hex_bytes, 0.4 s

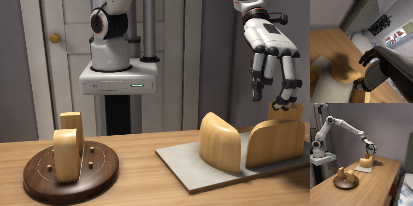R 278 272 786, -13 98 -16, 30 -11 -95, 72, tips 21 20 177, 34 113 178, 9 113 178, -14 57 94, -30 55 84. Camera 449, 0 34 94, 100 1 0

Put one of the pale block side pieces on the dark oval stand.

8A180886F81A7F7760793800800800800800800800800800800800800800800800
